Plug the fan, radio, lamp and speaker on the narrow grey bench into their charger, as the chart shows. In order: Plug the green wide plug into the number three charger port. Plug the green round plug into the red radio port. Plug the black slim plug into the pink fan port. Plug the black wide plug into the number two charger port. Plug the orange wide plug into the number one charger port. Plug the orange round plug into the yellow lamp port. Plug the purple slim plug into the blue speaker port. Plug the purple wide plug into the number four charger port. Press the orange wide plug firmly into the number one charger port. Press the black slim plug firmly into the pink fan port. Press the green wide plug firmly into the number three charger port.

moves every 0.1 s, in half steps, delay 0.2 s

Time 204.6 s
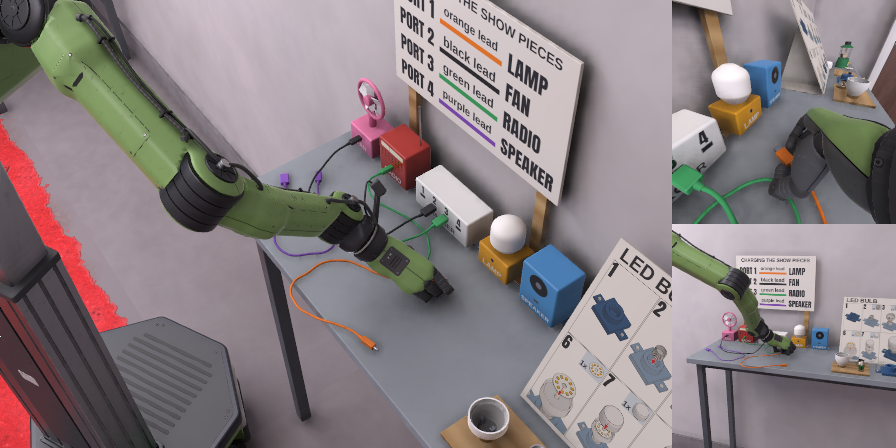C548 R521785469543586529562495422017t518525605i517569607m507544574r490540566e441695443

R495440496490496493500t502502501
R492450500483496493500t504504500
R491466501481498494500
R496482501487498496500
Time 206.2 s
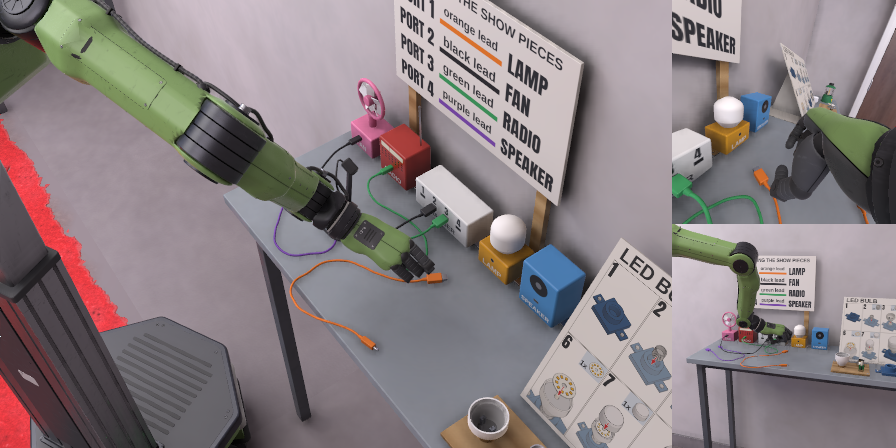C548 R513769463550586507561471426017t517525607i517569607m507544574r490540566e451676444

hold
hold
hold
R499500516508508496500t500502500i500498500
R498500533515518492500t500501499
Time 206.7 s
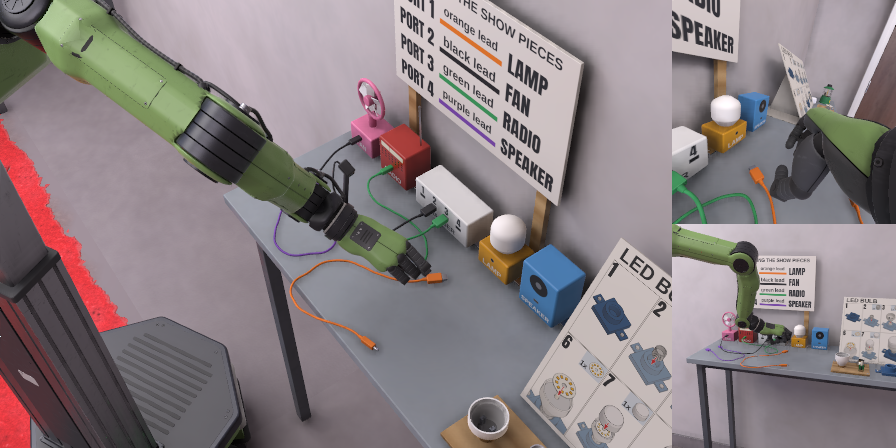C548 R513769463550586507561470427017t517525607i517569607m507544574r490540566e451676444

R498500547520526490500t500506498i501493498m500499498r500500498
R499498556523532488500t500500499i500499500m500499500r500501500
R499498563522536490500t501506499i501494498m500500499r500500498
R499496565521536492500t500499501i499502501m500500502r500500501
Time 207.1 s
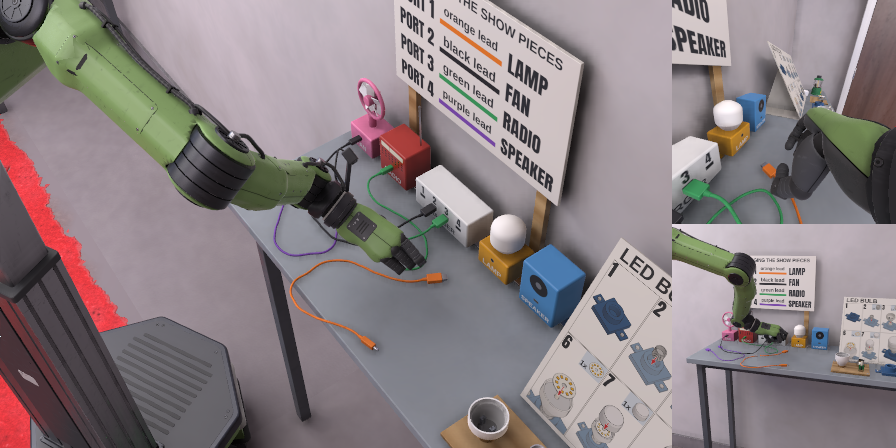C548 R513769472558581509545478413010t517528605i518564606m507543573r490540565e444690443

R500496554516530497500
R498496539511520499500
R498498518506510500500
Ri500501500
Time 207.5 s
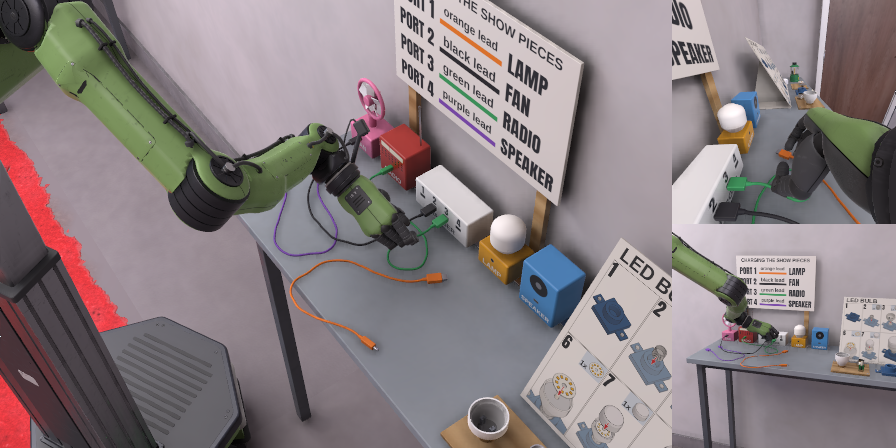C548 R513768484561579505524488404012t517528606i517566607m507543575r490540566e441705450

R500500500
R500500500500500500500
hold
B500500499
B500500489
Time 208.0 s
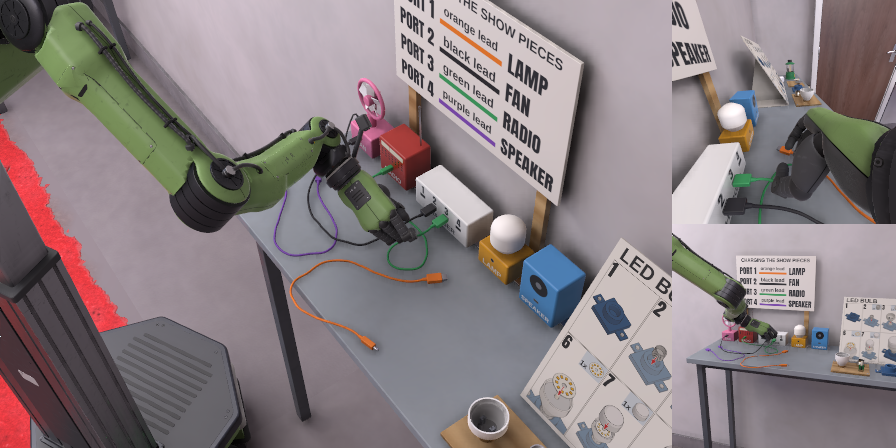C548 R513768485562579505522489403012t517528606i517567607m507543575r490540566e441706451

B500500474
B500500463
B500500465
B500500480
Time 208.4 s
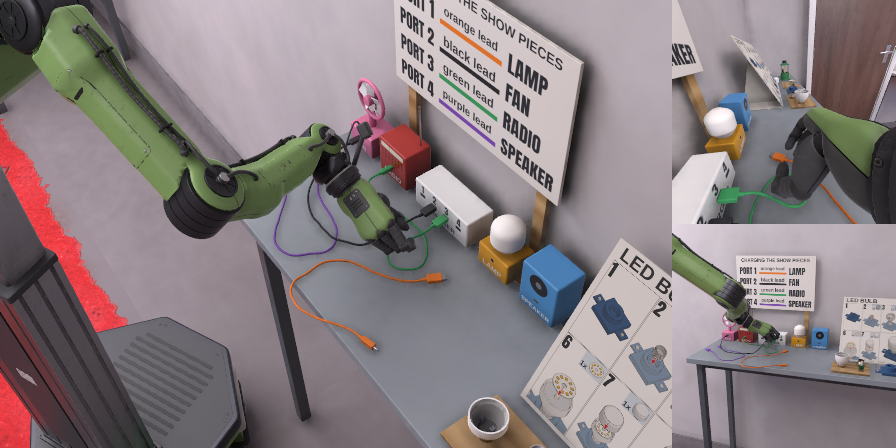C548 R511768474562579501516489402013t517528606i517567607m507543575r490540566e437706445

hold
R501498504
hold
hold
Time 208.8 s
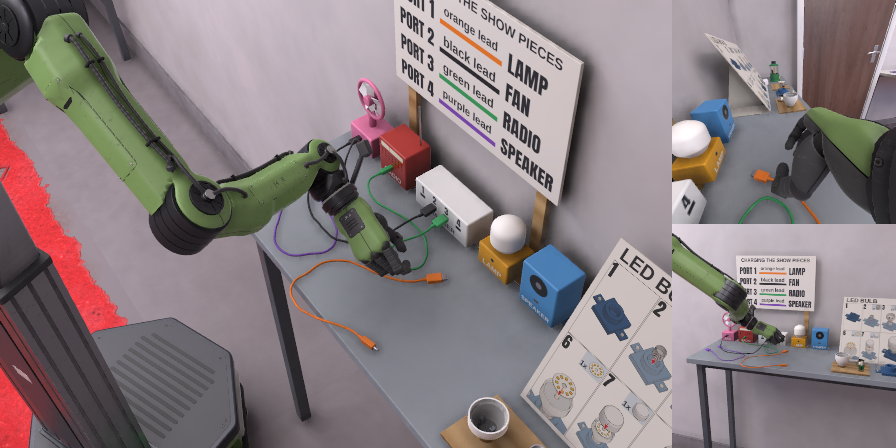C548 R510768468562579499512489401013t517528606i517567607m507543575r490540566e435706441

hold
hold
hold
R522524503505504503500
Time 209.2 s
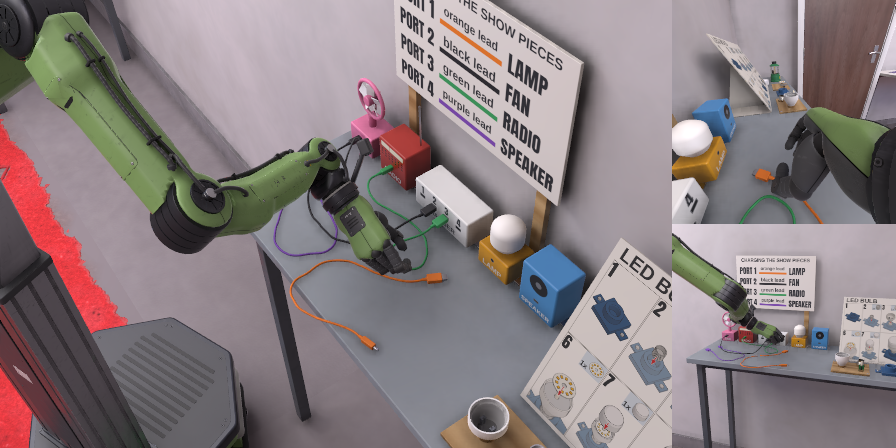C548 R510768468562579499512489401013t517528606i517567607m507543575r490540566e435706442

R543550501509508506500
R549564500511508508500
R543562501510508510500
R524548501509504508500
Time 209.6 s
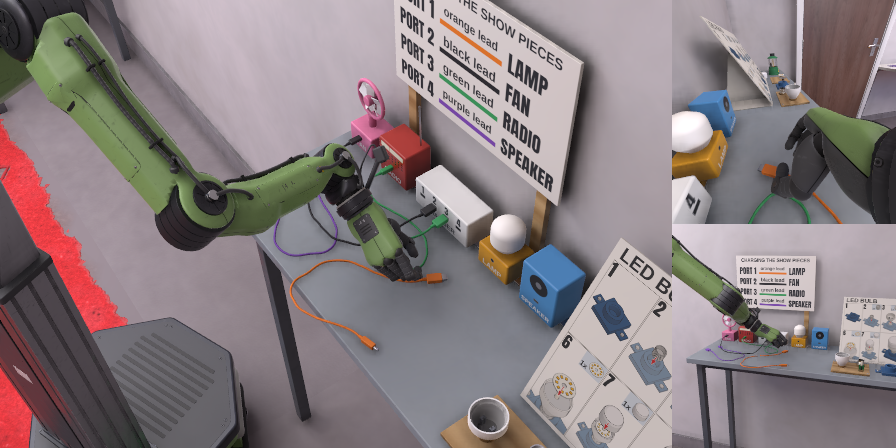C548 R517777468558581501508495400013t517528606i517567607m507543575r490540566e435712449

R508530502
R500518500504500503500
R500512500
hold
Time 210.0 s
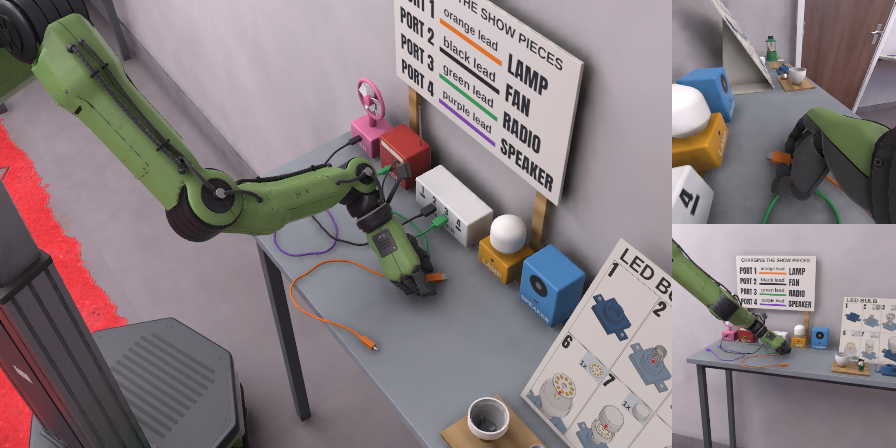C548 R520785468555583503507499400013t517528606i517567607m507543575r490540566e436716455

hold
hold
Rt500503501i500496501
Rt500504501
Ri500495500
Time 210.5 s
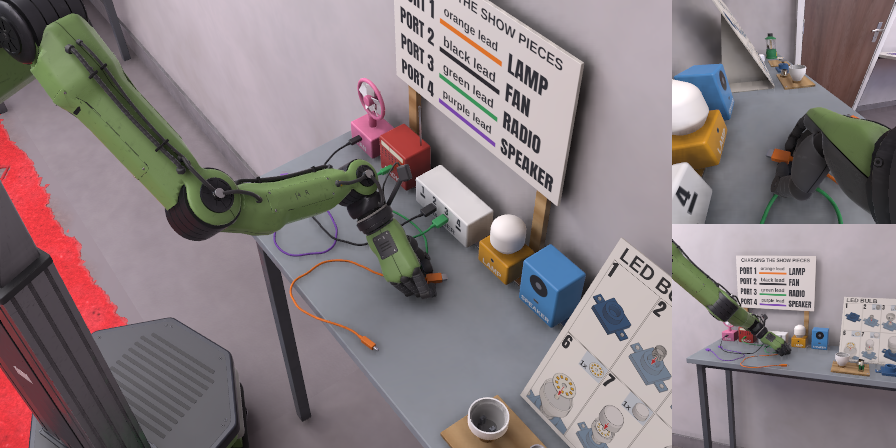C548 R520785468555584503507500400012t517528606i517567607m507543575r490540566e436717456

Ri501495500
R501504496t500503500i501495500
Ri501495500
Rt500500499i500498499
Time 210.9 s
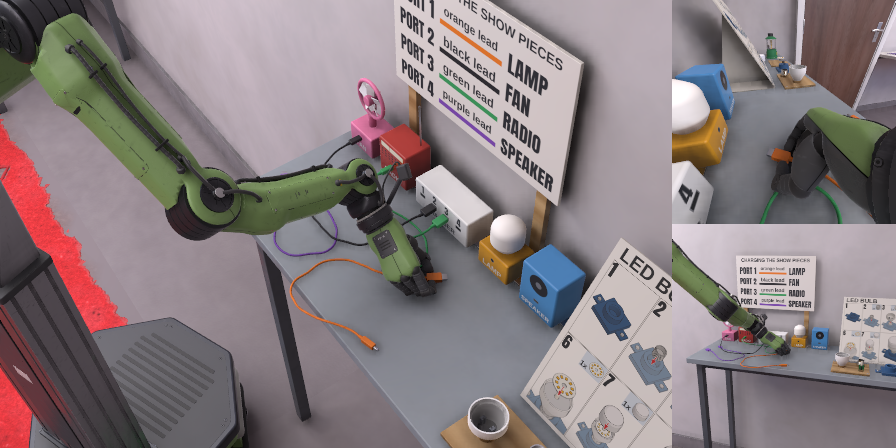C548 R520785469555584504507500400007t518531607i518561608m507543575r490540566e436717456

Rt500505497i501494497m500500497r500500498
Rt500509496i501491495r500500497
Rt500510496m500500497r500500497
Ri502490495m500500497r500500497
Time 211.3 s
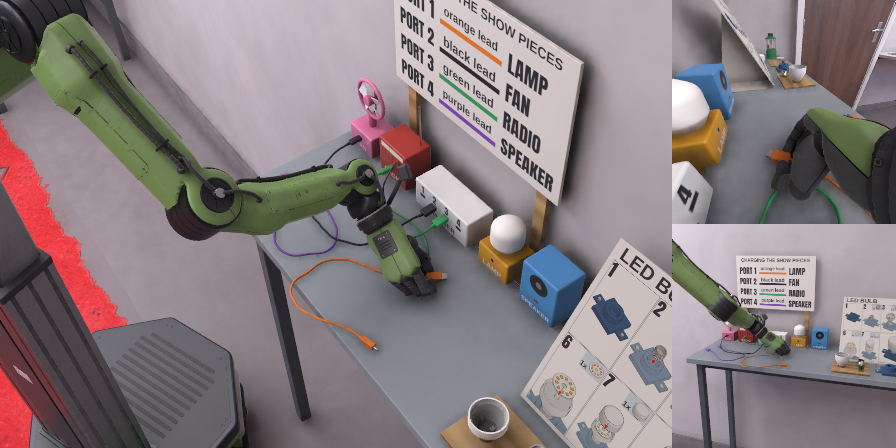C548 R520785468555584503507500400005t518531606i518559608m507543572r490540565e436717456

Rt500510496m500500497r500500497
Rm500500497
Rm500500497r500500497
R500502498
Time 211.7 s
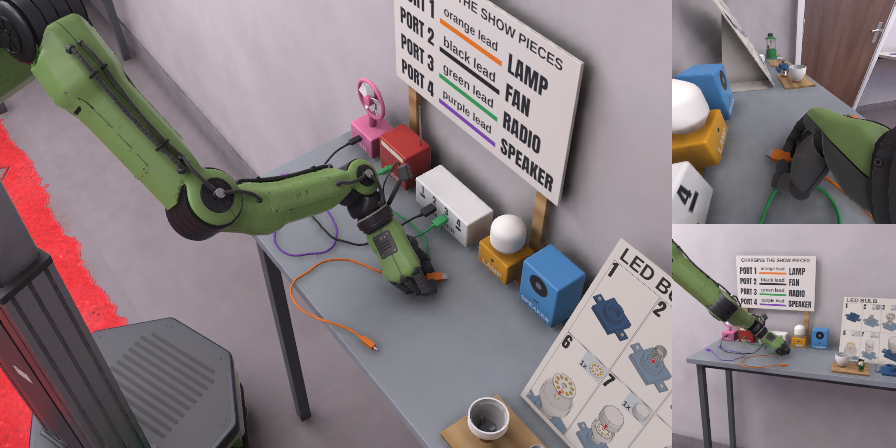C548 R520785468555584503507500400005t519532607i519559608m507543569r490540561e436717456

R500494498m500500497r500501497
R500486498498500498500
R500474498497500495500t500508496i501491495m500500497r500501498
R498464500495500495500t500505497i501493497r500501498
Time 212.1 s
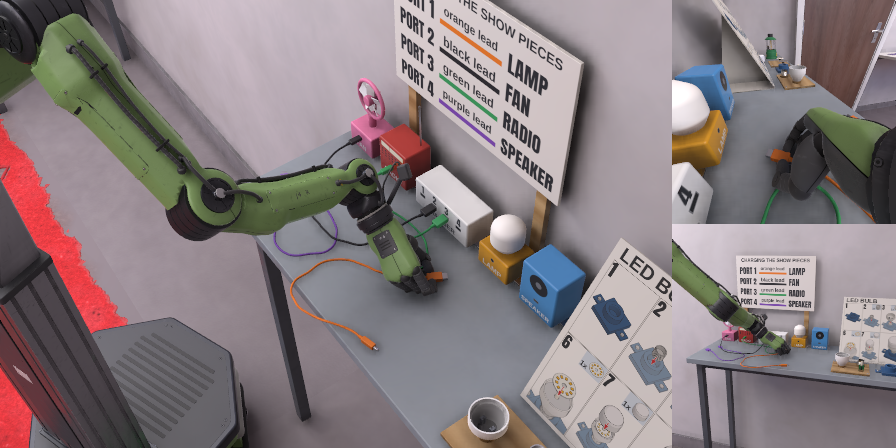C548 R521784468555583503507499400004t518532607i519560608m507543566r490541558e436716455

R498454502493500494500t500504498i501494498m500501498r500501499
R498452502493502494500i501494497r500501499
R500468500495502497500r500501500
hold
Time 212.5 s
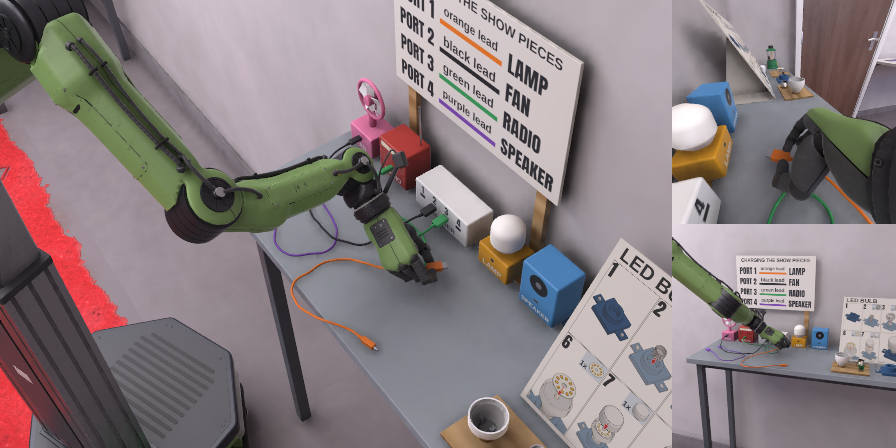C548 R520775468559581499506494400005t518532607i519560609m507544563r490542556e437713451

hold
hold
R500480502496496497500
R498460502491490496500
R498442500487486495500
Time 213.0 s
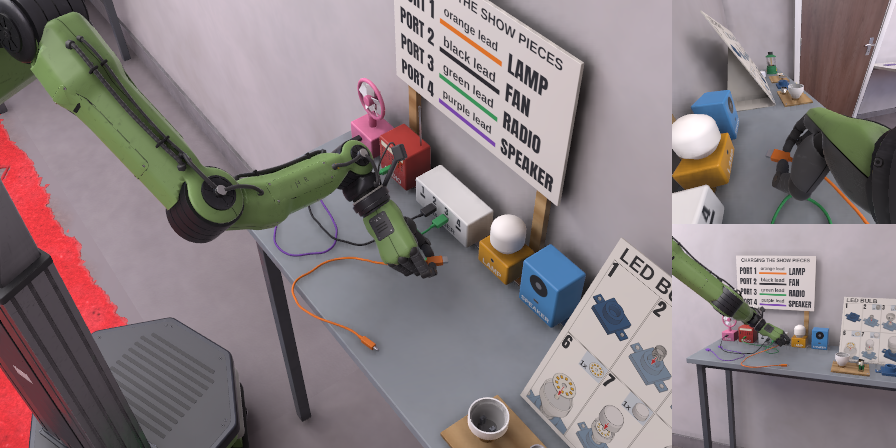C548 R520773468559581498506493400005t518532607i519560609m507544563r490543556e438711450

R498430500483484494500
R500424500479484494500
R500426500479484494500
R500440500481486494500t500506497i501493496
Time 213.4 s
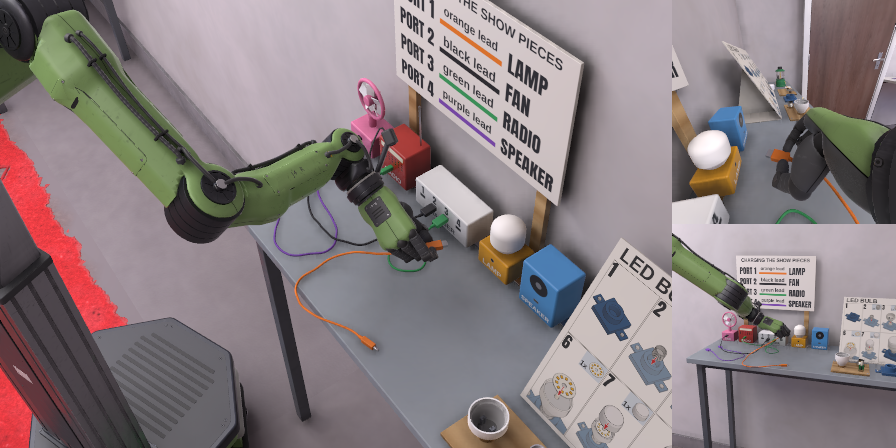C548 R520760468563578495516481403005t518532607i519560609m507544563r490543556e441701444

R500458500487490495500t500504498i501494497
R500478500492496498500
hold
hold
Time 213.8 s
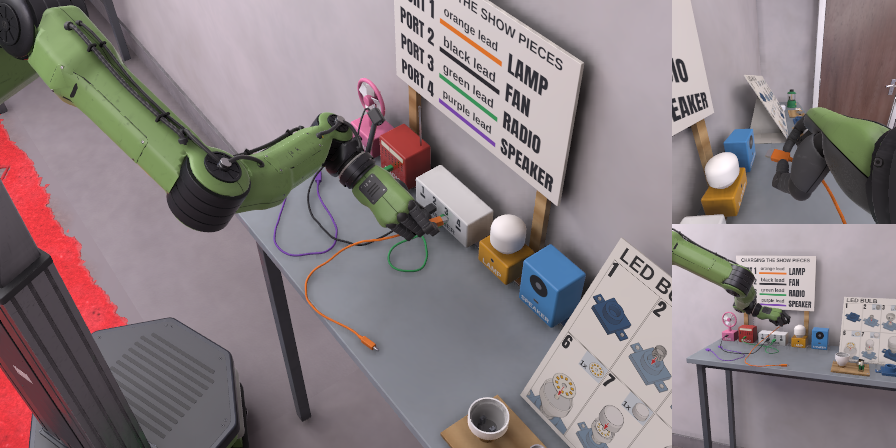C548 R521749468567574492523469408005t518532607i519560609m507544563r490543556e444693441

hold
hold
R498504500
R500518500e500518500
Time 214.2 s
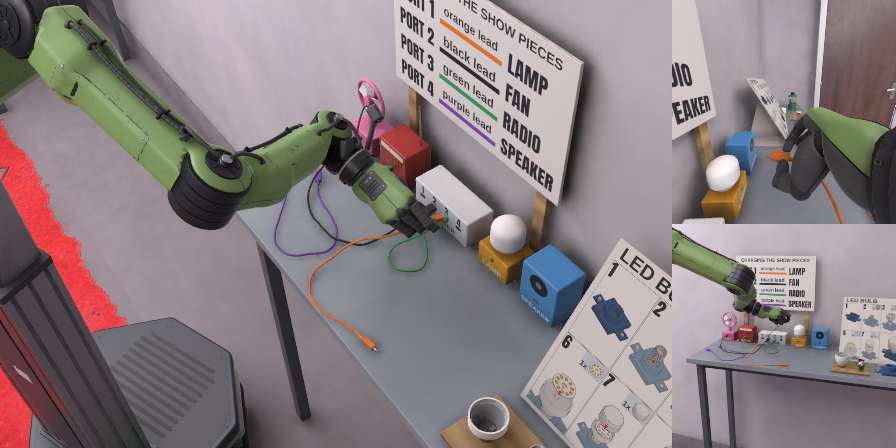C548 R521748468566574491523468408005t518532607i519560609m507544563r490543556e444693441

R500534500e500534500
R500548502e498546500
R500554502e498550500
R500552502e498548500
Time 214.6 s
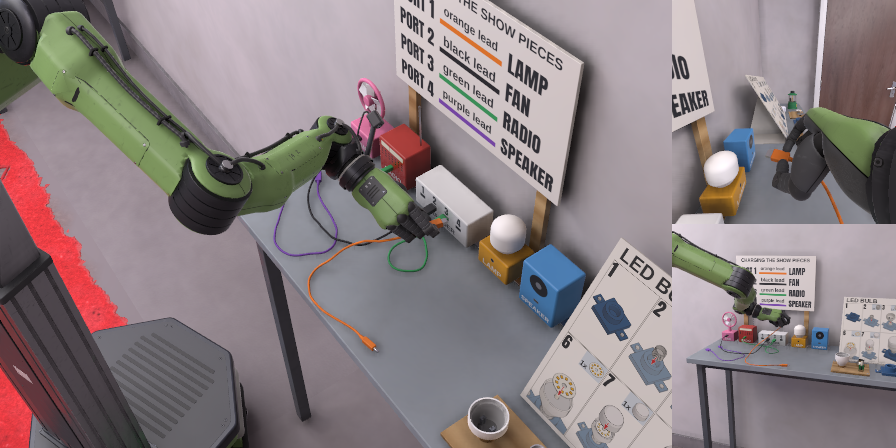C548 R520753468566574491523469408005t518532607i519560609m507544563r490543556e444699441

R500548502e500546500
R500540502e502542500
R500528502e504534501
hold
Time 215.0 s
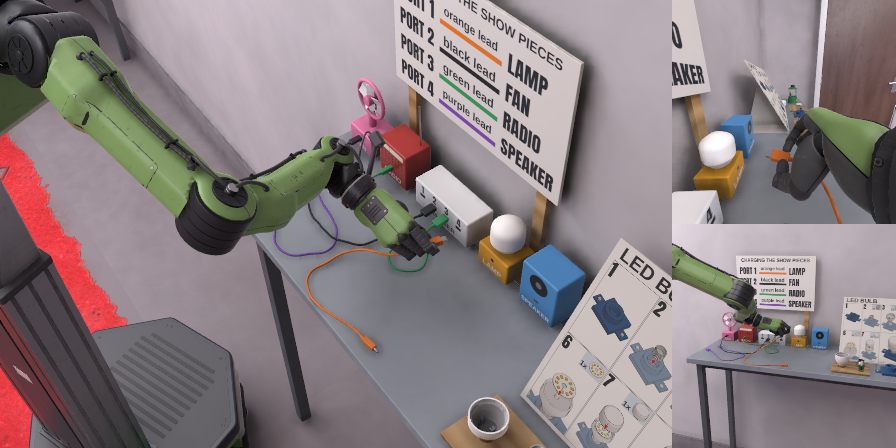C548 R520764468566575492524469408005t518532607i519560609m507544563r490543556e444709441

hold
hold
hold
hold
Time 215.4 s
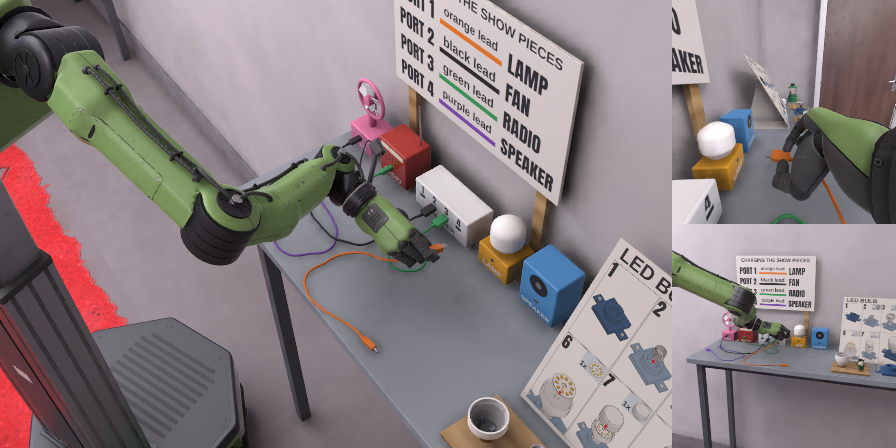C548 R521767468566574491523468408005t518532607i519560609m507544563r490543556e444711441

R492504521503494505500t500505498i500493497m500500501
R482508545507488508500t501507497i501491496
R474510568510482512500m500501500
R467514581511478515500i502491495
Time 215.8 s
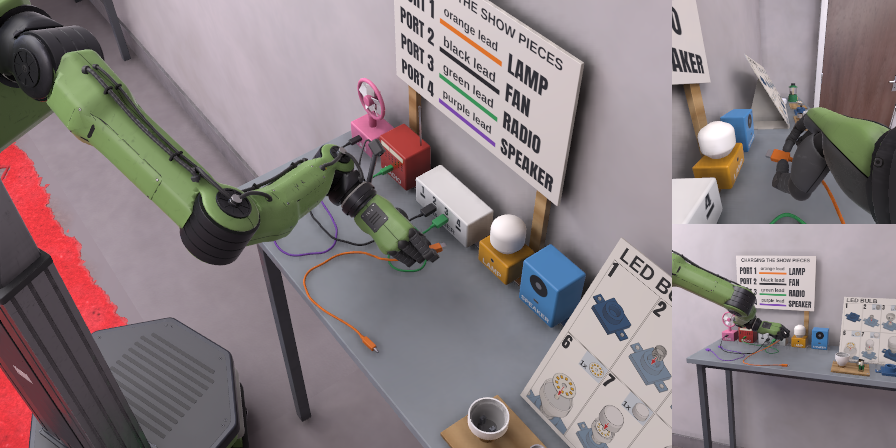C548 R519767471565576494526470408005t518532607i518560609m507544564r490543556e444712441

R466516587513476515500
R466518587516476513500m500500499
R470518586516476513500
R479520579516480512500
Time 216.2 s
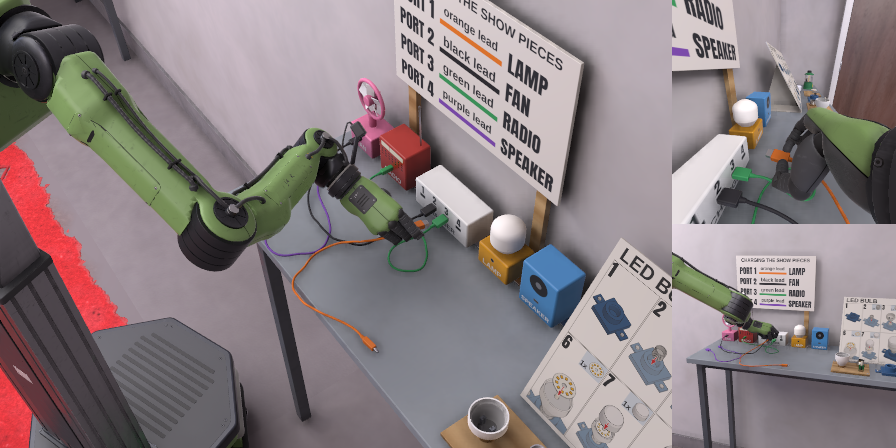C548 R512770489557582511543482412005t518532607i518559609m507545563r490543556e441720443

R500526557512488511500
R517530534507494508500
R517520516
Rt500508496
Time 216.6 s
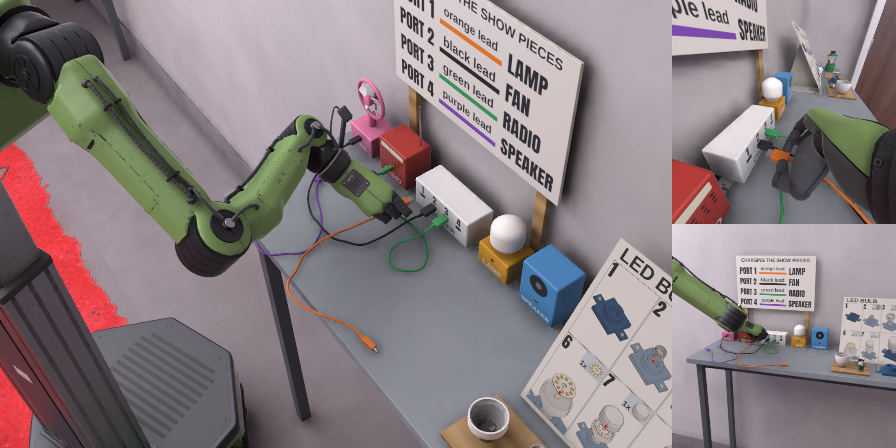C548 R510775504548584525554494416005t518532607i519559609m507545562r490543556e438729450

R500500500500500500500t500507496
hold
hold
Rt500507497
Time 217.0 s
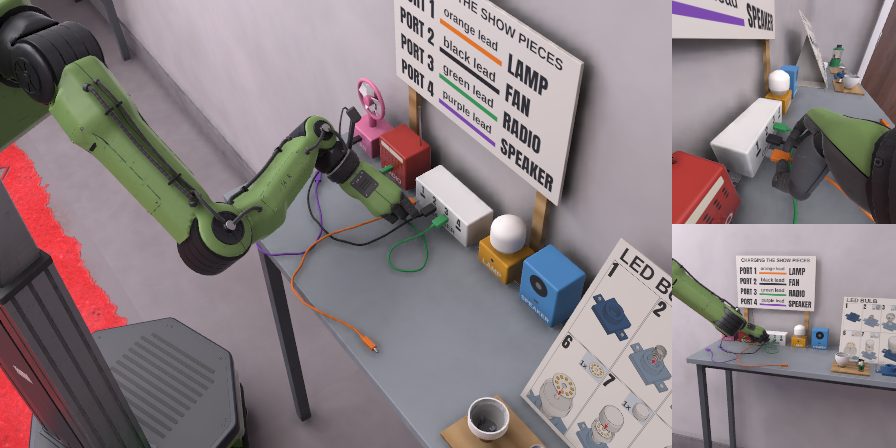C548 R511777505546585526555496417005t518532607i518560609m507545562r490543556e438730451

hold
hold
R503500505500498500500
R509502508502496500500
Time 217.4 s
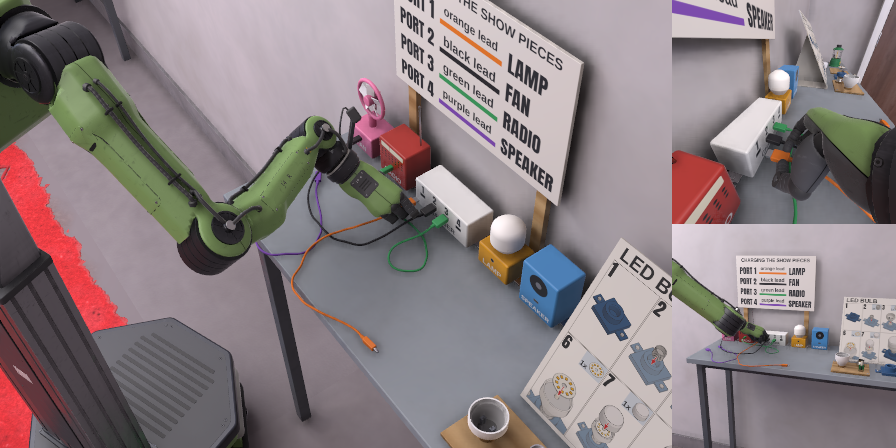C548 R511777505546585526555496417005t518532607i519560609m507545562r490543556e438730450

R511502508
R509502506
hold
hold
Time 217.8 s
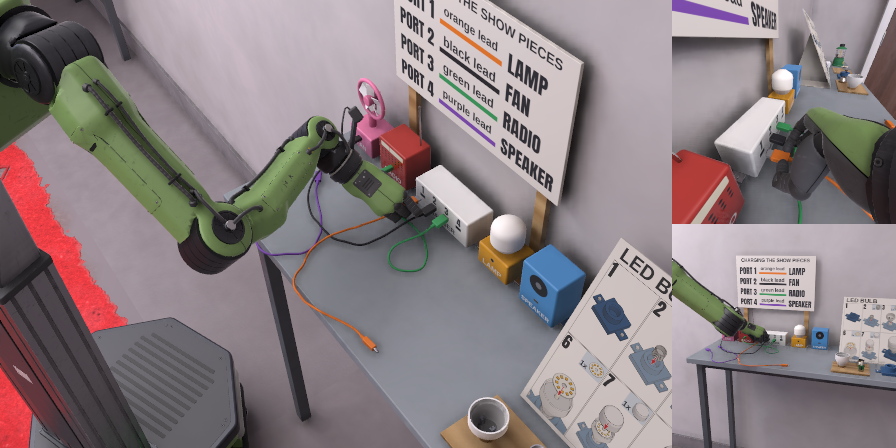C548 R513778506546585527556496418005t518532607i519560609m507545562r490543556e438731452

hold
R502498502
hold
R503500505
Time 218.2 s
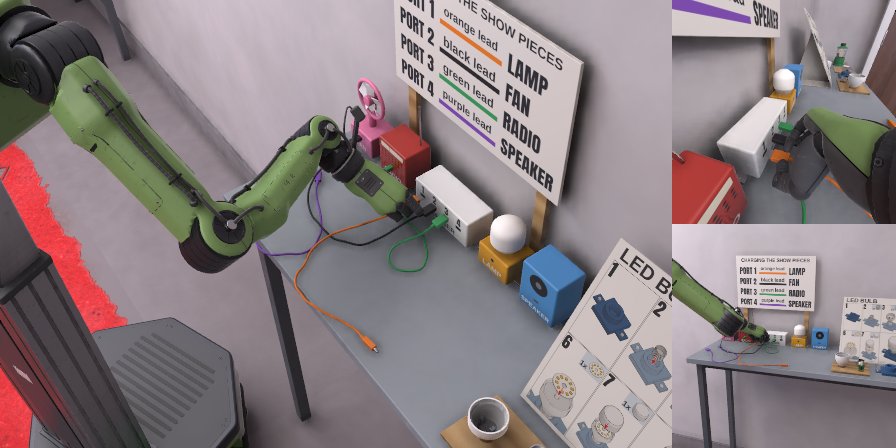C548 R514777507546585528557496418005t518532607i519560609m507545562r490543556e438731452

R504500503
R504500503
R505500505
R507500508500500502500t501508496
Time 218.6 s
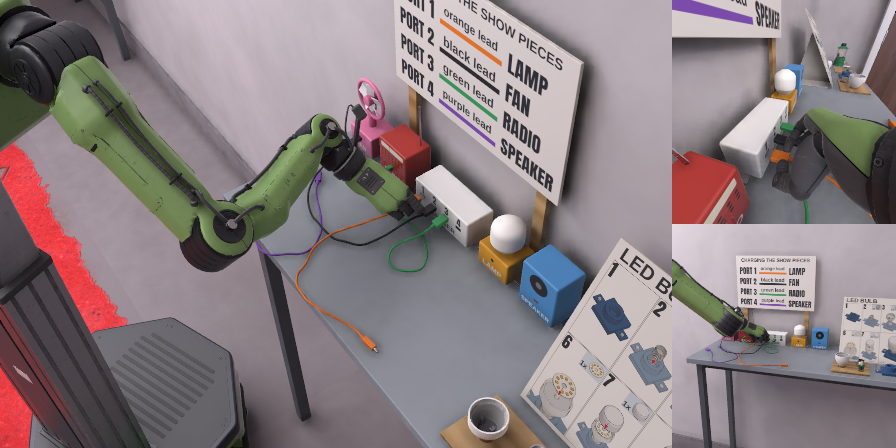C548 R514777507545585528556496418005t518532607i518559609m507545562r490543556e438731453

R508500510t501510495i502489493
R510500512500498502500t501511495i502488493
R512500513t502513494i503486492
Rt502514493i503484491
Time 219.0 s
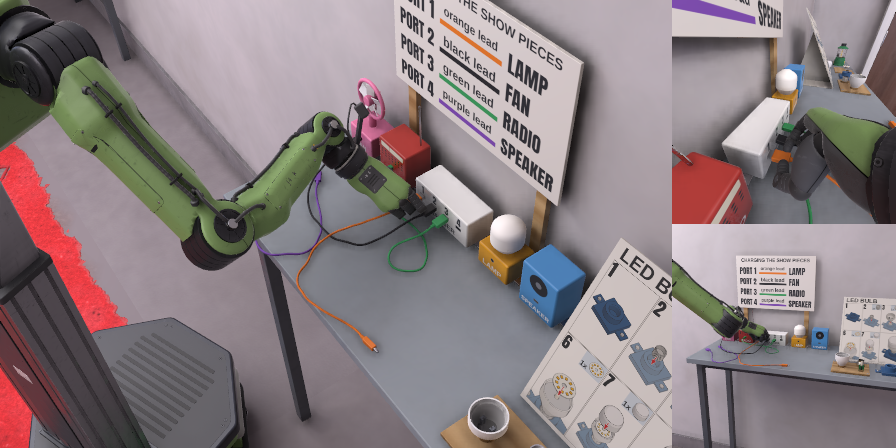C548 R515777508544585527556497418005t517532606i518560608m507545562r490543556e438732455

R508500510t503515492i501483489
Rt504514493
R502500509
hold
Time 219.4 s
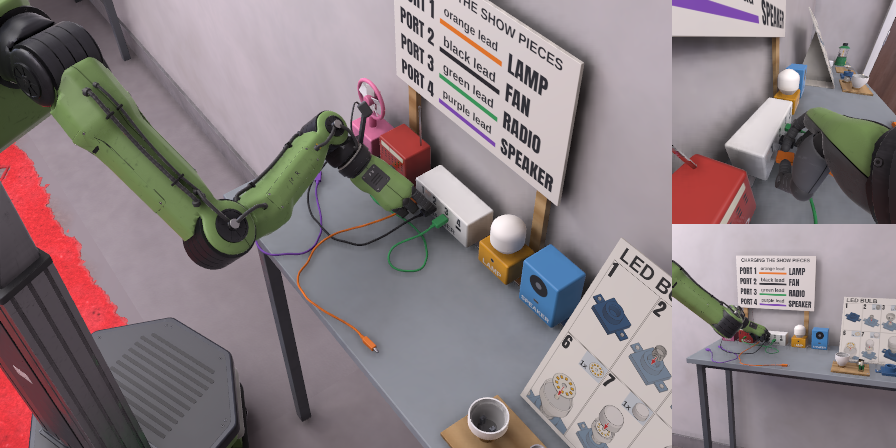C548 R516777509544585527557497418005t516533606i520560609m507545562r490543556e439733456

hold
R501502506
hold
R502502509
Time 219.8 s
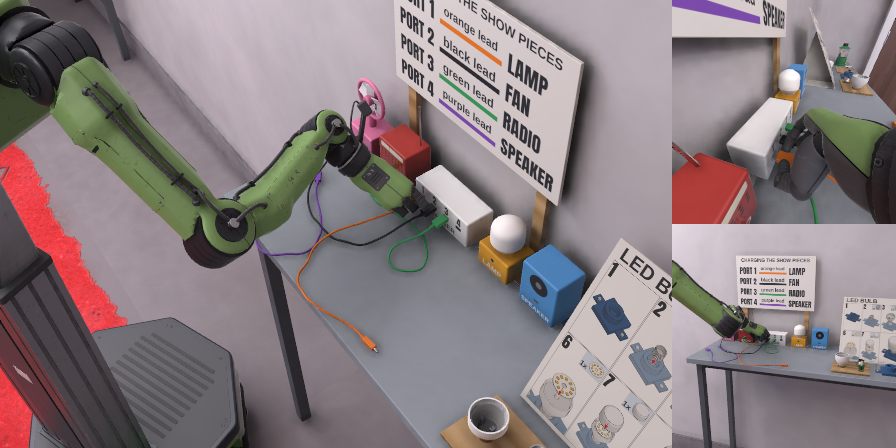C548 R516777509544585527557497418005t517533606i519560609m507545562r490543556e439733456

R506502511
R508502512500498502500
R510502512
hold
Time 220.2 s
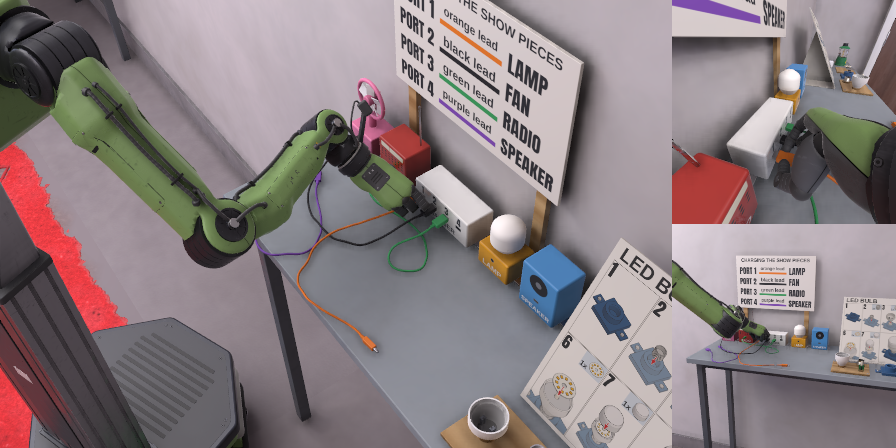C548 R516777509544586527557497418005t517533606i519560609m507545562r490543556e439733457

hold
hold
hold
Rt504515493
R508502512
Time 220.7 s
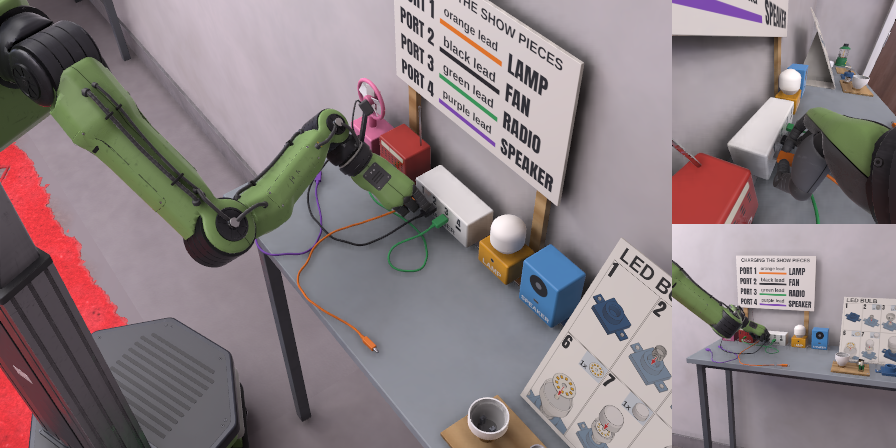C548 R516777509544586527557497418005t517533606i519560608m507545562r490543556e439733457

R510502512
R511502515
R511502515
hold
hold
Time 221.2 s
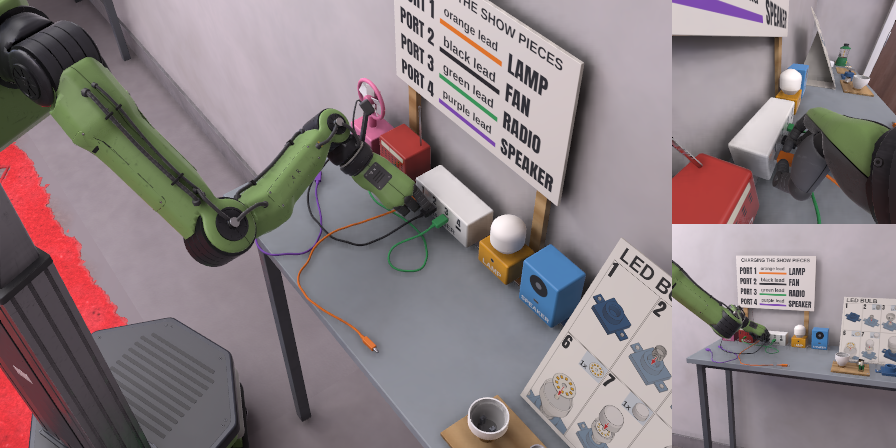C548 R517777509543586527557497418005t518533606i519560608m507545562r490543556e439733458

hold
hold
hold
R503502507t502511495i502487493
R501502504500500498500t500504498i500495498
